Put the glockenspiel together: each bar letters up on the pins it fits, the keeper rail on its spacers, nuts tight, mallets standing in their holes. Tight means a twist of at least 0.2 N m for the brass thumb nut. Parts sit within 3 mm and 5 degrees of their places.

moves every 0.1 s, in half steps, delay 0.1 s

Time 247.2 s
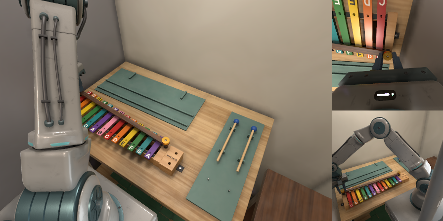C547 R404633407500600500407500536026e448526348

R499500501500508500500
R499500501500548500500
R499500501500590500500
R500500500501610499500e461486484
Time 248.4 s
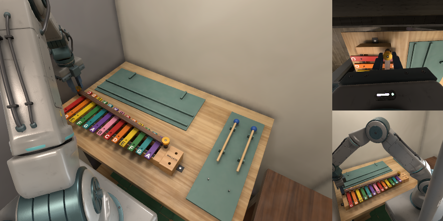C547 R404633407500600500556500583026e432523342

R500500500501612499500e460502485
R500500500501612499500
R500500500501612499500
R500500500500614497500
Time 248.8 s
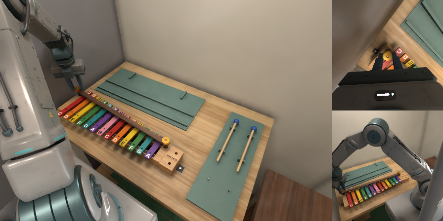C547 R404633407500600500599500514026e425523339

R500500500500614497500
R500500500501612499500
R500500500501604499510
R500500500500566500507
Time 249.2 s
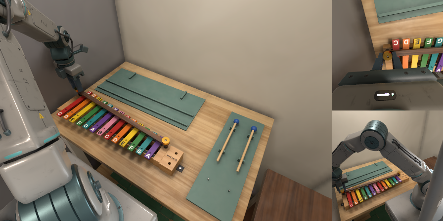C547 R404633407500600500576500436026e418524336

R500500500500526500500
hold
R501500499500492500500
R501500499500452500500e509498502
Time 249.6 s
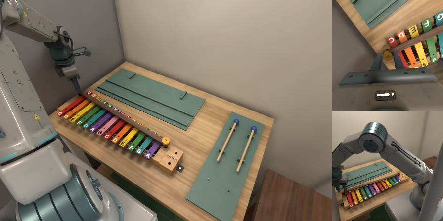C547 R404633407500600500554500416033e415525335

R501500499500410500500
R500500500500390500500
R501500501499388501500
R500500500499388501500
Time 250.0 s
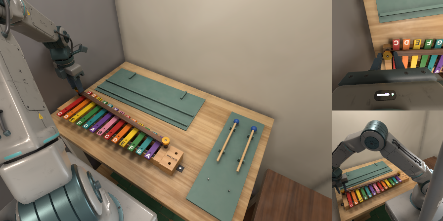C547 R404633407501600500590500456033e419524337

R500498500499386501500
R500498500499386501500
R500500500500388500500
R500500500500388500500e527498508
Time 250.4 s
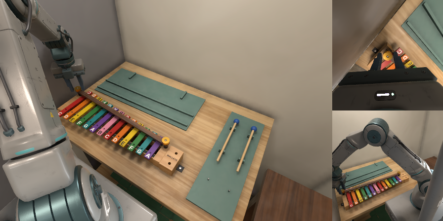C547 R404633407500600500593500538033e427523340

R500500500499388501500
R500500500499388501500
R500500500499388501500
R499498499500386500500
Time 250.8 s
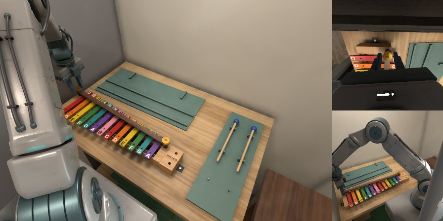C547 R404633407500600500535500594033e434523342

R500498500501386501500
R501500499499388501500
R501500499499388501500e529508513
R500500500499388501500
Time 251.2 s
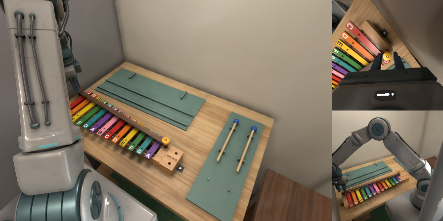C547 R404633407500600500453500588033e442524345

R500500500500396500500
R501500501501434501500
hold
R499500499500496500500
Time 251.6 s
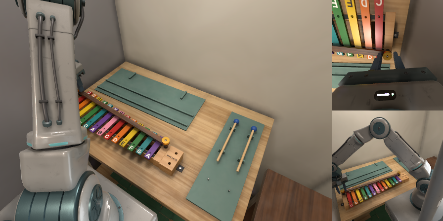C547 R404633407500600500407500538033e447526347

hold
R500500500500500500485
hold
hold
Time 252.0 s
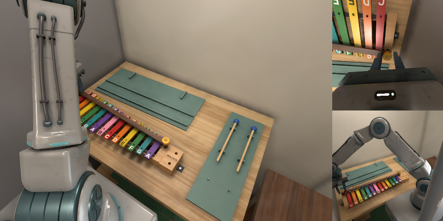C547 R404633407500600500407500536033e447526347

hold
R499500501500508500500
R499500501500546500492
R500500500500588500500
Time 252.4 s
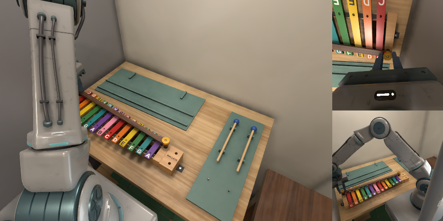C547 R404633407501600500407500538026e447526347

R499500499500610500500
R499500499501610499504
R500500500500480500500
hold
